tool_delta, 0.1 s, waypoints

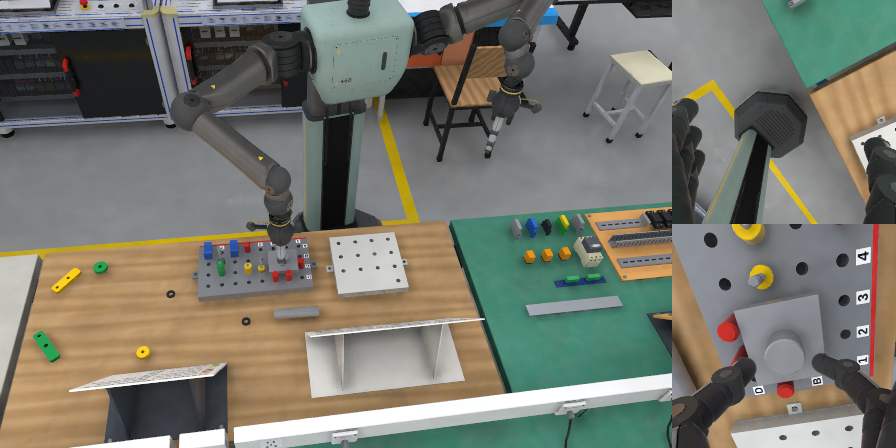R -108 1280 953, 1 100 1, -3 -1 100, 44, tips 0 -32 145, 23 98 133, 0 30 147, -23 103 129. L 516 1025 1225, 0 100 0, -43 0 -90, 126, tips 0 76 145, 23 -74 147, 0 -74 147, -23 -74 147. Base. Camera 1379, 3 77 64, 100 -4 0

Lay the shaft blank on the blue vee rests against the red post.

R500501484501501492504t500498500i500503498m500502500r500500500 L500500500499500500500 B500500500
